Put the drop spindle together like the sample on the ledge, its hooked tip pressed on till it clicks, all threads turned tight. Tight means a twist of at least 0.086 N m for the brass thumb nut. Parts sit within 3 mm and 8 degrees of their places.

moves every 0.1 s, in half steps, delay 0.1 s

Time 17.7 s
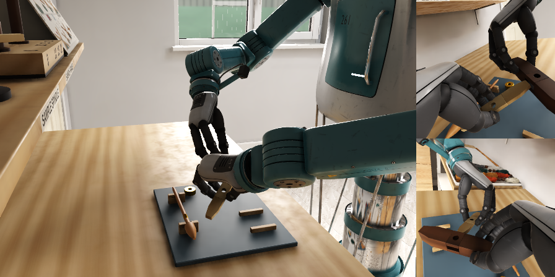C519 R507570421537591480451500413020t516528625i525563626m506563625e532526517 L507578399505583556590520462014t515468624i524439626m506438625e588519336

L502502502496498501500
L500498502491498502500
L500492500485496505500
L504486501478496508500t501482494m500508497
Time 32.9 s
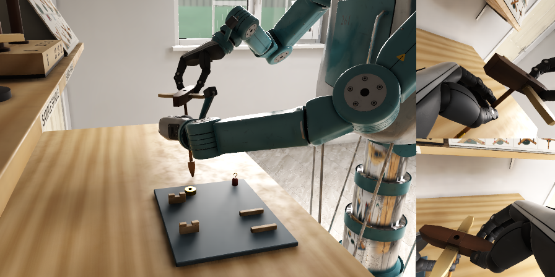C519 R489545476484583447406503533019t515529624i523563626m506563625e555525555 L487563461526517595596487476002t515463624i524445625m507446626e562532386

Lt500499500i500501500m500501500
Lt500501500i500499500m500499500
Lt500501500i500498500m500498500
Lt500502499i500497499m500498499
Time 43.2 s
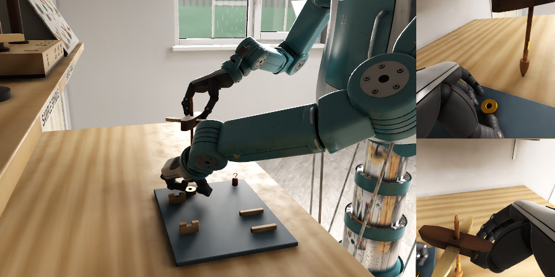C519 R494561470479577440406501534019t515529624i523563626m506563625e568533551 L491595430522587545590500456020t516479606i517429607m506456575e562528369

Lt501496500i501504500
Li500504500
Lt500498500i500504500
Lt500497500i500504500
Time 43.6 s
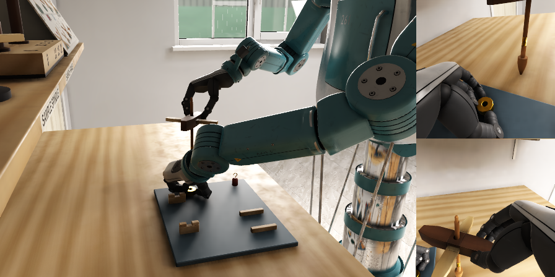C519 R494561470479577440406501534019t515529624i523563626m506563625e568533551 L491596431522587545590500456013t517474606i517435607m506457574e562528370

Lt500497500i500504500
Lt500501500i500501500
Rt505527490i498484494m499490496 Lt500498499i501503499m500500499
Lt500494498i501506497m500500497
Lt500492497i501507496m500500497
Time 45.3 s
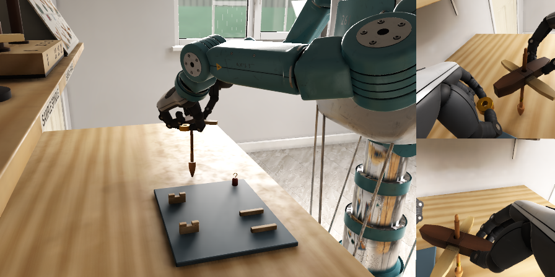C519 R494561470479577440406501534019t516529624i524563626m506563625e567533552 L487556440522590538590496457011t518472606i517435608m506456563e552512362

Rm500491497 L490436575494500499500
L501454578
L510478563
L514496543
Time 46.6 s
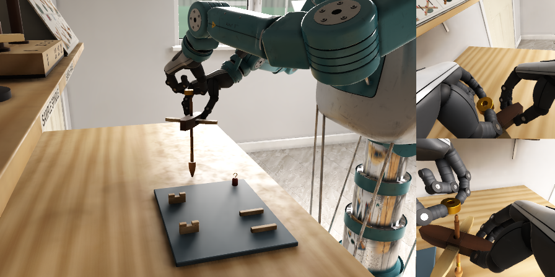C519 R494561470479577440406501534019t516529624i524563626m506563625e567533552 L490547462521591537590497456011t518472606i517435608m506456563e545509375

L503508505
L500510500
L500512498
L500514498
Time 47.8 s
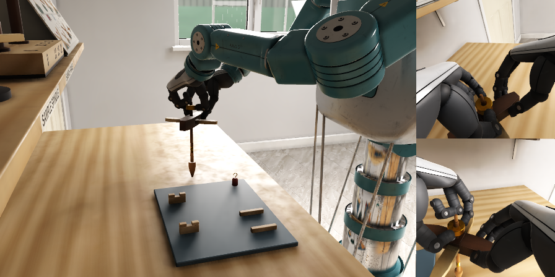C519 R494561470479577440406501534019t516529624i524563626m506563625e567533552 L491557462521591537590497456010t517471606i518436608m506455562e548514376

L500510500
L500504500
hold
hold
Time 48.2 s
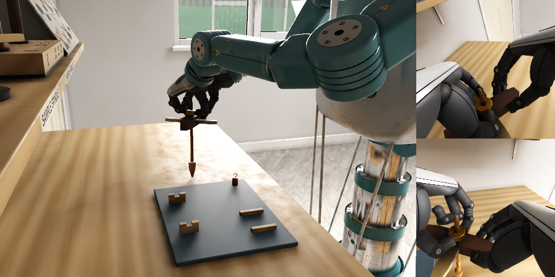C519 R494561470479577440406501534019t516529624i524563626m506563625e567533552 L491559462521591537590497456010t516471607i518436608m506455562e549515376

L500500500t501497499i501505498
Lt501500500i500501500
Lt500501500i500499500
L500500500t499502500i500499500
Lt499503500i500498499
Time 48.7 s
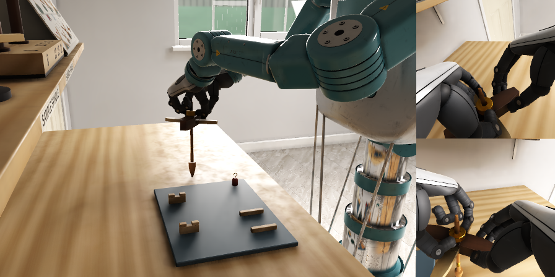C519 R494561470479577440406501534019t516529624i524563626m506563625e567533552 L491559462521591537590497456012t517472607i517434609m506455562e549515376

Lt499503500i500498499
Lt499507500i499493499m500501504
Lt500504500i499494500m500501506
Lm500500506
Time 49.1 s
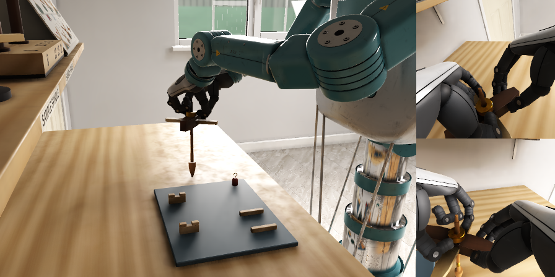C519 R494561470479577440406501534019t516529624i524563626m506563625e567533552 L491559462521591537590497456020t516478607i517430608m506455564e549515376

Li500499500m500500506
L497490495m500500505
L494472487m500501505e491480484
L500464465502500498500
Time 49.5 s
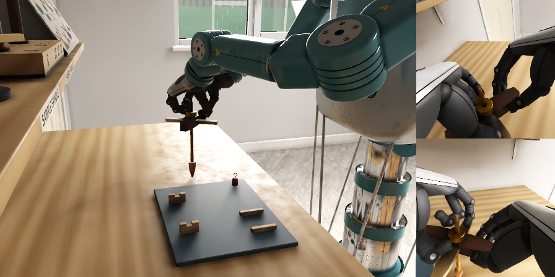C519 R494561470479577440406501534019t516529624i524563626m506563625e567533552 L491558461521591537590497456022t516479607i517427608m506456572e548513375

L514472439509500496500
L535490423520500492500
L557510417529500487500
L565536425531500486500t501495499i501505500
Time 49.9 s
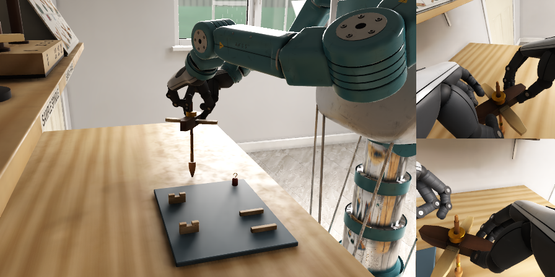C519 R494561470479577440406501534019t516529624i524563626m506563625e567533552 L496553448524586546590498456021t516479607i517427608m506456574e556516359

L561562438531500488500t500497499i500502499m500500499
L551582455527500489500i500502500m500500501
L541596469522500490500t500501500i500501500m500500501
L532602480518500491500t500498499i500504499m500500498
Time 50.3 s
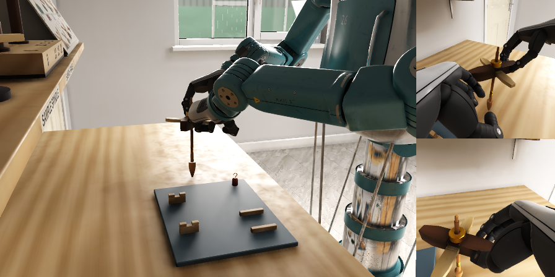C519 R494561470479577440406501534019t516529624i524563626m506563625e567533552 L508567437531572562590500456017t516476606i517430607m506456574e572525351

L527602489513500494500t501498500i500502500m500500499
L521586498509500496500i500503500
L513564505i500500501m500500501
L505538507t500499500i500502500
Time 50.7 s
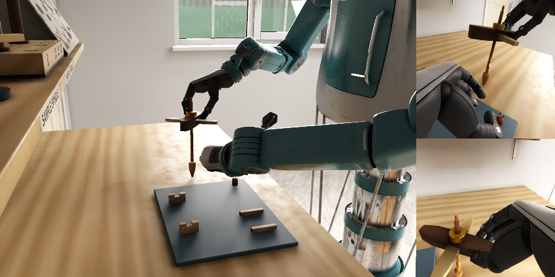C519 R494561470479577440406501534019t516529624i524563626m506563625e567533552 L513586435534564569590500456014t517474606i517433607m506457573e578533359

L501516504i500499500
L500504500
Lt500501500
hold
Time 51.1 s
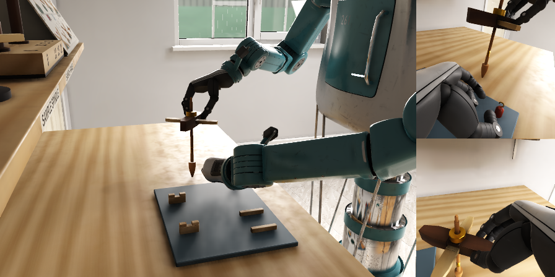C519 R494561470479577440406501534019t516529624i524563626m506563625e567533552 L514590436534564569590500456014t517474606i517432607m506456574e578534360

hold
L506510509
L511520518
L512522523
L510518520t500498500i500503500
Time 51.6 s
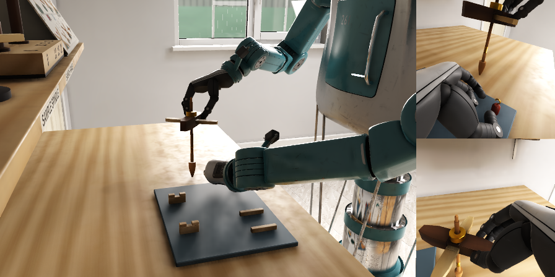C519 R494561470479577440406501534019t516529624i524563626m506563625e567533552 L515593439534564569590500456014t517474606i517432607m506456574e578536363

L509516518t500495500i500505500
L506514513
L503508507i500505500
Li500505500
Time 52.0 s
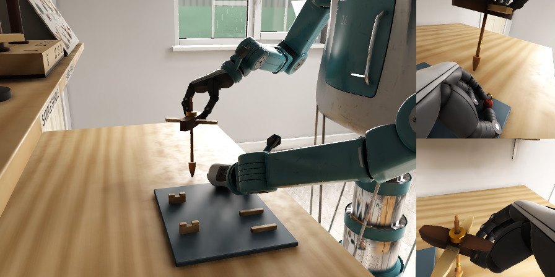C519 R494561470479577440406501534019t516529624i524563626m506563625e567533552 L517596442534564569590500456007t517469606i518437608m506456574e579537365

Lt500498500i500505500
Lt501498500i501505500
Lt501497500i501505500
Lt500501500i500501500
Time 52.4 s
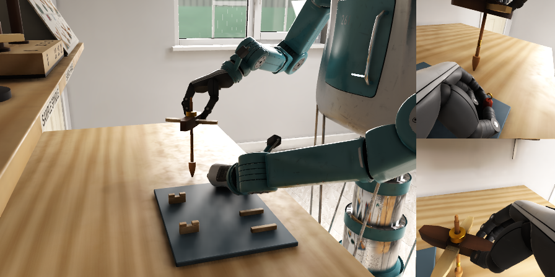C519 R494561470479577440406501534019t516529624i524563626m506563625e567533552 L517596442534564569590500456003t518468606i519442608m506456574e579537365

Lt500499499i500502498m500500499
Lt500497498i500502497m500500497
hold
Li500503499m500500497
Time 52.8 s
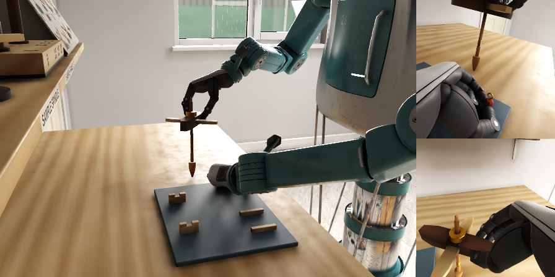C519 R494561470479577440406501534019t516529624i524563626m506563625e567533552 L517596442534564569590500456002t518467606i518442607m506456572e579537365

Lt500498499m500500497
Lm500500497
L500496500t500498499i501505498m500500497
L500478500t500495498i501506497m500500497e496490481
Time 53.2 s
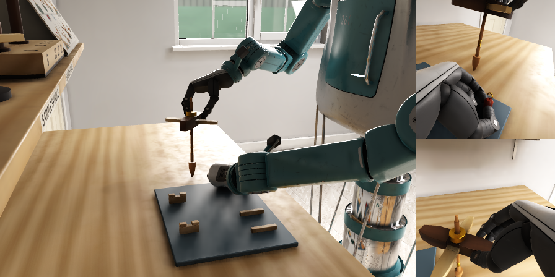C519 R494561470479577440406501534019t516529624i524563626m506563625e567533552 L517595442534564569590500456002t518467606i518442608m506456568e579537365

L500454500t500497498i501504498m500500497e494482466
L498434502m500500497e491474460
L495420505500500500500t500496498i501505498m500499498e485470461
L486410510498500500500i501506497m500499498e474464465
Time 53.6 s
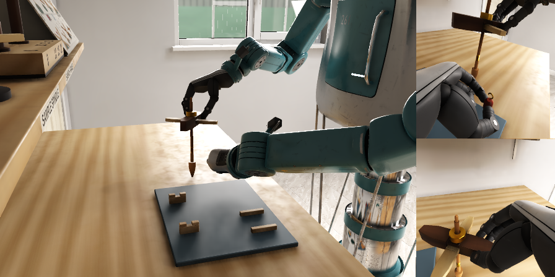C519 R494561470479577440406501534019t516529624i524563626m506563625e567533552 L516582442534565568590500456002t517466606i519442608m506456564e577532357

L477406514496500499500t501495497i501507496
L468404516496500499500t501494497i501508496
L460408517496500499500t501493496i502508495
L444418518494500499500t501492496i502509495
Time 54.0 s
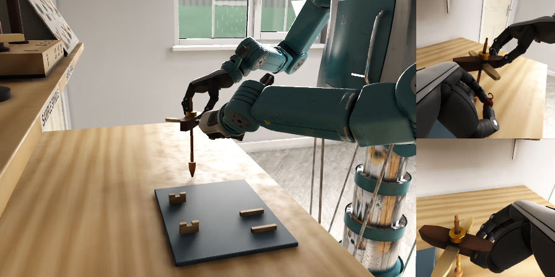C519 R494561470479577440406501534019t516529624i524563626m506563625e567533552 L510562445534567566590498456002t517467606i518442608m506455563e568524354

L428430517494500499500t500495497i501506497m500500499
L417440517494500499500t500497498i500504498
L415450518494500499500
L431460530494500499500m500500501
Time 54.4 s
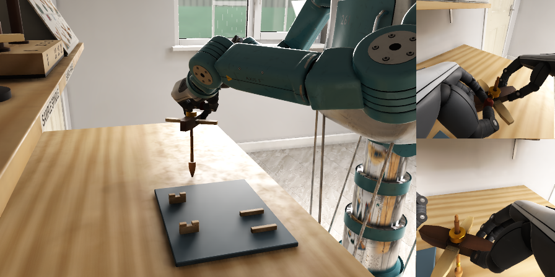C519 R494561470479577440406501534019t516529624i524563626m506563625e567533552 L493549449535569563590495456002t517466606i518442608m506455562e554516362

L453468542494500501500
L482484543i501505497
L503498535i501504498e489492516
L510504520
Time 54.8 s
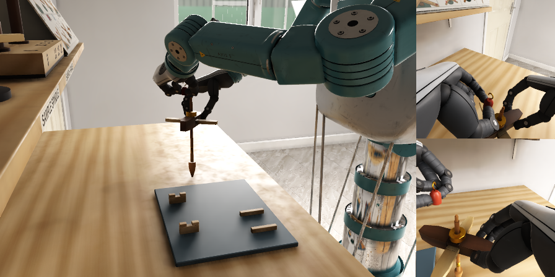C519 R494561470479577440406501534019t516529624i524563626m506563625e567533552 L488545457535571561590494456002t517466606i518442608m506455563e548512370

L505500507
hold
hold
L503502507502500498500
L506504513505500497500
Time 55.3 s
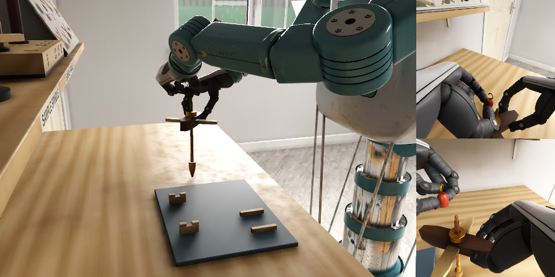C519 R494561470479577440406501534019t516529624i524563626m506563625e567533552 L488545458534571561590494456002t517466606i519442608m506455563e548512370

L509504518
L509504518
L509504516
Rt503526491m499490496 L506504511
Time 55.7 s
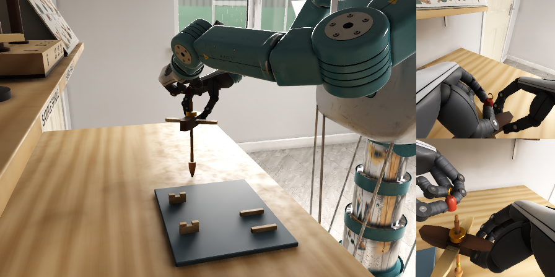C519 R494561470479577440406501534019t516529624i524563626m506563625e567533552 L490546462535570563590494456002t517466606i519442608m506455563e548513372

L503504505
L502504502
L500504500
hold
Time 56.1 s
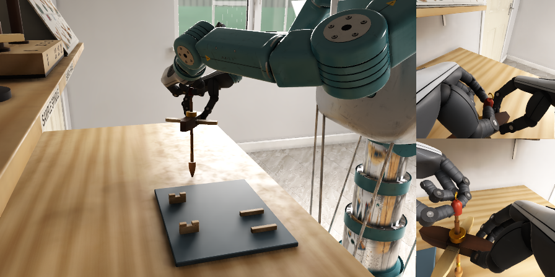C519 R494561470479577440406501534019t515529624i524563626m506563625e567533552 L491547463535570563590494456002t517466606i519442608m506455563e548513373

hold
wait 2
L500502498
L500504498498500500500
L500506500
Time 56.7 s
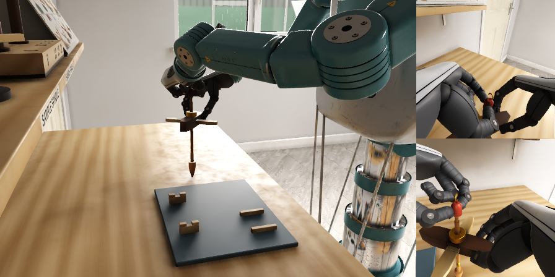C519 R494561470479577440406501534019t515529624i524563626m506563625e567533552 L491548463535570562590493456002t517466606i519442608m506455563e549513373

L500504500
L500504500
hold
L500502500t501497498i501505498
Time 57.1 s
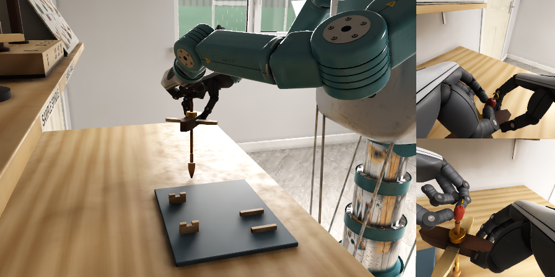C519 R494561470479577440406501534019t515529624i524563626m506563625e567533552 L491548463535570562590493456001t517465606i519444607m506455563e549514373

Lt501497499i500503499
Li500502500
Li500502500m500500501
hold
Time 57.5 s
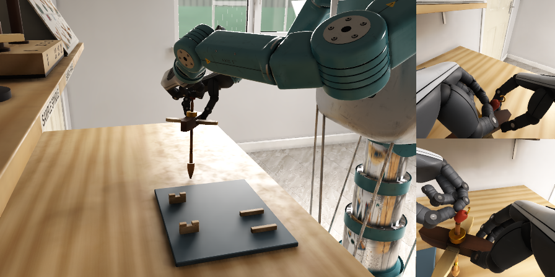C519 R494561470479577440406501534019t515529624i524563626m506563625e567533552 L491549463535570562590493456000t518463605i519447607m506455564e549514373

R498498498502500500500 L498500498500500502500t500501501i500499500m500500502
R499498496 L497500493497500504500t499506502i499492501m500499504
R496496489504500499500 L495498485490500510500t499509502i498486501m500501505
R495494483507500497500 L494496478482502519500t499509501i498487501m500501508
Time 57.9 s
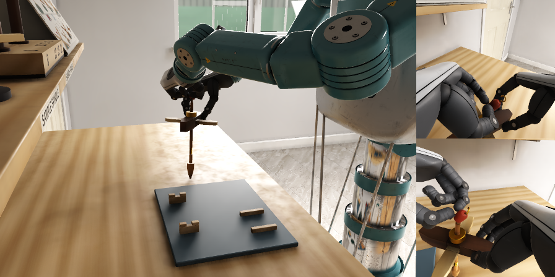C519 R493561469479579442406501534019t515529624i524563626m506563625e566533550 L490549461533573560590495457005t518468606i518440608m506455568e548513372

R494492478509500498500 L494496477477500524500
R492494478511498498500 L494498477475500526500t500503500m500500504
R492494478511498496500 L498498479473500525500
R494494478509500496500 L499498482475498524500
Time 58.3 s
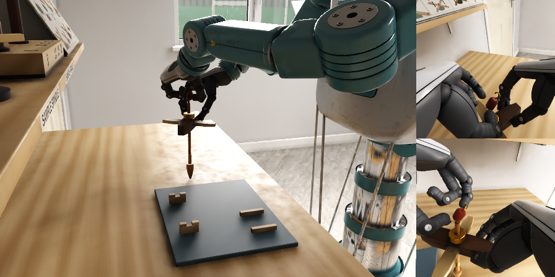C519 R492559465482583447406500534019t515529624i524563626m506563625e561535544 L488549455518588545590504456014t517473606i517432608m506456574e548509367

R495496483507500497500 L500498488482498519500
R496496489504500499500 L500498492488500512500
L501498496493500505500
R500500498
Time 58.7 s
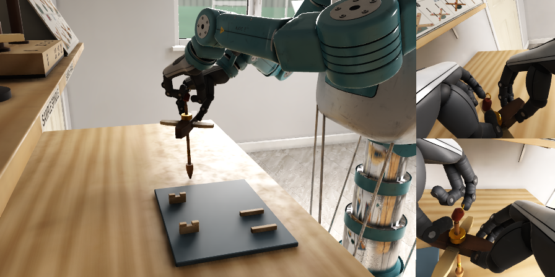C519 R491559463483585451406501534019t515529624i524563626m506563625e558536540 L488548453509593536590508457014t517474606i517432608m506456574e548508366

L500500500
hold
hold
hold
Lt500499500i500501500
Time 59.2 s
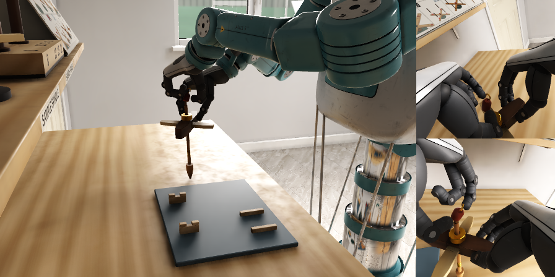C519 R491559462483585450406501534019t515529624i524563626m506563625e558536540 L488548453509593536590508457014t517474606i517432608m506456574e548508366

Lt500495500i501505500
hold
Li501505500
Li500505500
Lt500499500i500505500
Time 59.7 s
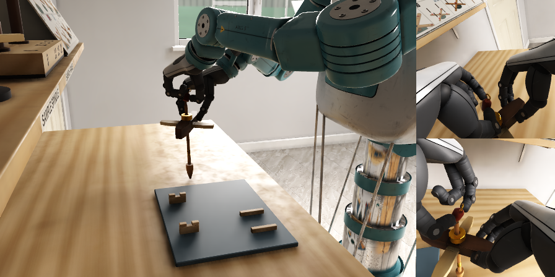C519 R491559462483585450406501534019t515529624i524563626m506563625e558536540 L488548453509593536590508457006t517469607i518438608m506456574e548508366

Lt500498500i500505500
Lt500497500i501506500
Lt500500499i500501499
L500502500t501498498i501503497m500500499
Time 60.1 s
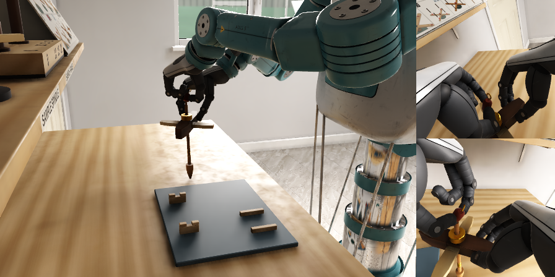C519 R491559462483585450406501534019t515529624i524563626m506563625e558536540 L488548453509593536590508457003t517468607i518442609m506456574e548508366

Lt501494497i501506496m500500497
Lt501492496i501508496
Lm500500497
Lt501492496i502509495m500500497
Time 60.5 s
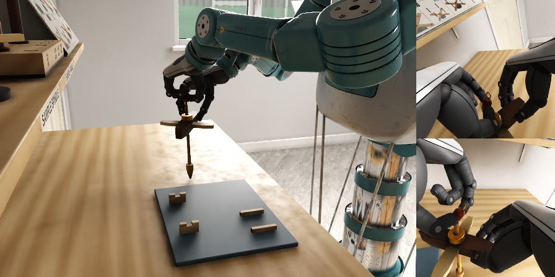C519 R491559462483585450406501534019t515529624i524563626m506563625e558536540 L488549453509593536590508457002t518467606i518442608m507456571e548508366

Lm500500497
Lt500492496m500500497
hold
Lm500500497
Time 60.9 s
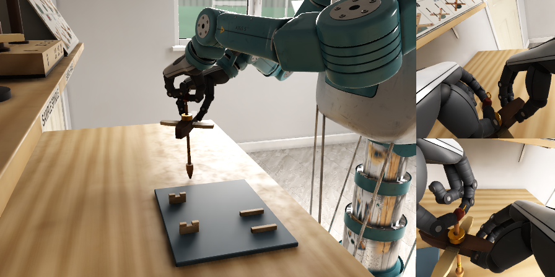C519 R491559462483585450406501534019t515529624i524563626m506563625e558536540 L488549453509593536590508457002t518466606i519442608m507456567e548508366

hold
Lm500500497
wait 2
L498500500509500496500m500499499
L498500498516500491500
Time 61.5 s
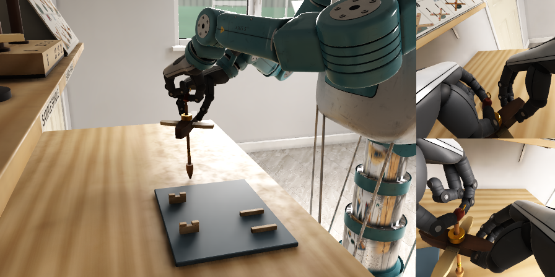C519 R491559462483585450406501534019t515529624i524563626m506563625e558536540 L488549453509593536590508457002t518466606i519442608m507456564e548509366

L499502496521500488500
Rt504526491i497483494 L498502498521500488500
L498500498521500488500
L498500498521498488500
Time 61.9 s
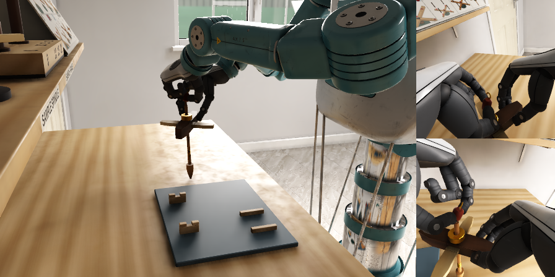C519 R491559462483585450406501534019t515529624i524563626m506563625e558536540 L488548453517585549590506458002t518466606i519442608m507455563e550511364

L500502498521498488500
L501502496521500488500
L499502496521500488500
L498502498521500488500
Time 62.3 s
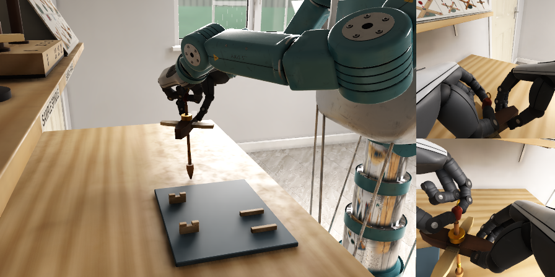C519 R491559462483585450406501534019t515529624i523563626m506563625e558536540 L488548453524575562591505459002t518466606i519442608m507455563e552514364

L500502500521500486500
L500502498521500488500
L500502498514500492500
hold
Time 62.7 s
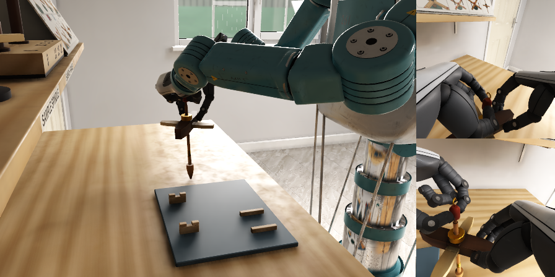C519 R491559462483585450406501534019t515529624i523563626m506563625e558536540 L488548453530562572592502460002t518466606i519442608m507455563e554518366

hold
Lt501490496i502512494
Lt502484491i503517489m500500501
L500502500t502481489i503520486
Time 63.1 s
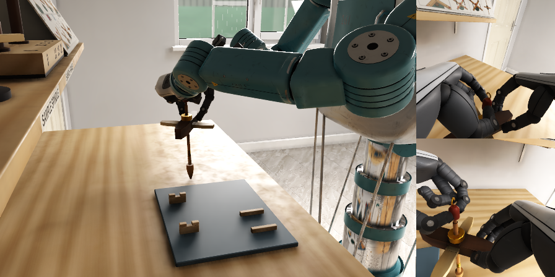C519 R491559462483585450406501534019t515529624i523563626m506563625e558536540 L488548453531561573591502460002t518466606i520443608m507455563e554518366

L500504500500500498500t503479488i503521485m500500499
L500504500503500496500m500500499
L500506500503500496500
L500508500503500496500
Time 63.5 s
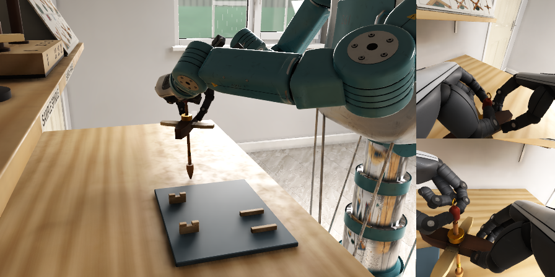C519 R491559462483585450406501534019t515529624i523563626m506563625e558536540 L488548453531560573592502460002t518466607i518443609m507455563e554518367

L500508500503500496500
hold
L502506500
hold
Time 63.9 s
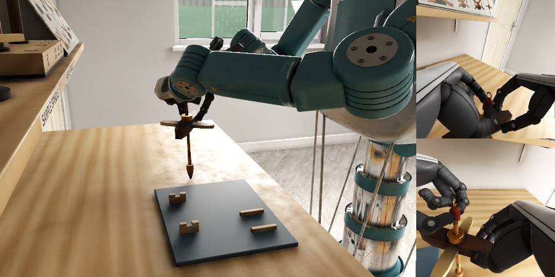C519 R491559462483585450406501534019t515529624i523563626m506563625e558536540 L488549453532558575592501460002t519467607i518443609m507455563e554519367

hold
L500508500
L500512500
L502514500
L502516498
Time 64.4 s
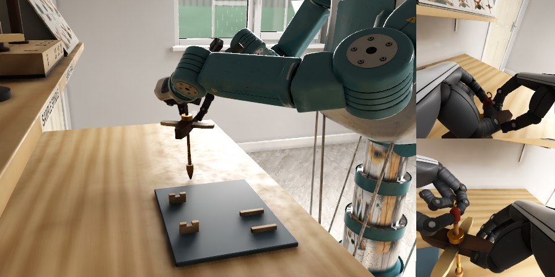C519 R491559462483585450406501534019t515529624i523563626m506563625e558536540 L488549453532558575592501460002t519467607i518443609m507455563e555519368

L502518498
L502518500
L502520500
hold
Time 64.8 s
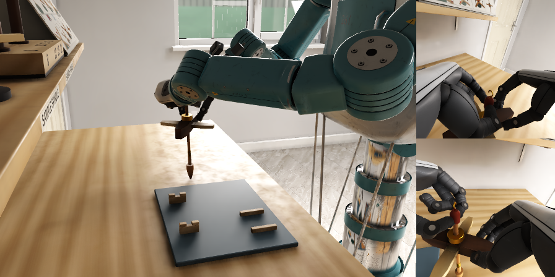C519 R491559462483585450406501534019t515529624i523563626m506563625e558536540 L488551453532558575592501460002t520467607i519444608m507455563e555520368

L502512500
hold
hold
hold
Lt499478486
